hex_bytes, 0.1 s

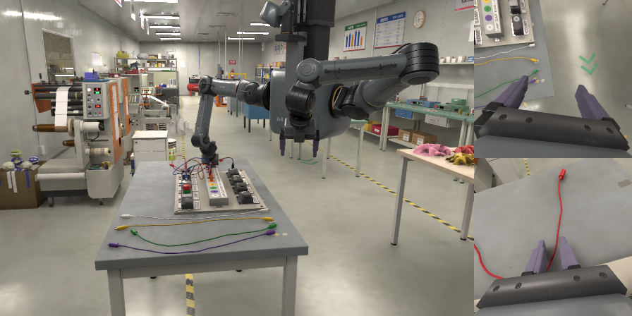R -150 563 2017, -1 67 74, 100 0 2, 28. L 207 268 1161, 9 87 49, 98 0 -18, 94. Base. Camera 1408, 0 24 97, 100 -1 0

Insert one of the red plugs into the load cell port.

8138057EB800800800B44800800800800800800000800800800
